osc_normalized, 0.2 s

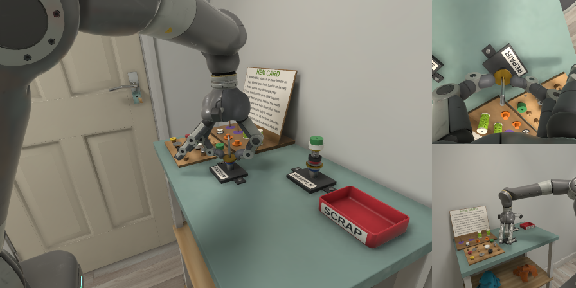R 546 122 44, 0 0 -100, -72 69 0, 27, tips 0 -28 158, 30 124 158, 0 22 159, -30 120 161. Base. Camera 293 -341 300, 40 83 -38, 89 -46 -8

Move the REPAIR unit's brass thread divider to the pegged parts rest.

[0.000, 0.000, 0.000, 0.000, 0.000, 0.000, 0.85, 0.000, 0.011, -0.002, 0.000, -0.017, 0.013, 0.000, -0.013, -0.002, 0.000, -0.013, 0.013, 0.000, 0.000, 0.000]
